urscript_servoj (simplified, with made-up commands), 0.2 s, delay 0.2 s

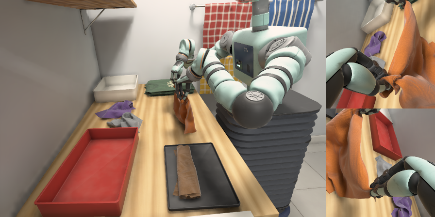R joints 41 45 -20 140 91 -113 58, 402 -122 950, 9 -1 -100, 68 73 5, 0, tips 13 35 106, 19 43 106, 3 38 105. L joints 61 58 -45 139 81 -91 69, 403 87 949, 8 -1 -100, -71 70 -6, 0, tips 12 -32 105, 19 -42 105, 5 -41 106. Torso joints 211. Base. Camera 522 838 1258, -4 -90 -43, -100 7 -5
right: servoj([0.7167, 0.7800, -0.3554, 2.4371, 1.5858, -1.9682, 1.0086])
right: rq_move(255)
right: set_thumb([0.013, 0.035, 0.106])
right: set_index([0.019, 0.043, 0.106])
right: set_middle([0.003, 0.038, 0.105])
left: servoj([1.0564, 1.0171, -0.7924, 2.4334, 1.4070, -1.5854, 1.2006])
left: rq_move(255)
left: set_thumb([0.012, -0.032, 0.105])
left: set_index([0.019, -0.042, 0.105])
left: set_middle([0.005, -0.041, 0.106])
set_torso([0.211])
set_base([0.000, 0.000, 0.0000])

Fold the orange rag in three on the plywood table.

right: servoj([0.6331, 0.6765, -0.3568, 2.3038, 1.4131, -1.8870, 0.8219])
right: set_thumb([0.016, 0.068, 0.089])
right: set_index([0.015, 0.023, 0.095])
right: set_middle([0.005, 0.030, 0.099])
left: servoj([0.9713, 0.9596, -0.8135, 2.2901, 1.2843, -1.4765, 1.0327])
left: set_thumb([0.016, -0.061, 0.090])
left: set_index([0.016, -0.025, 0.096])
left: set_middle([0.004, -0.031, 0.100])
set_base([0.000, 0.000, 0.0001])
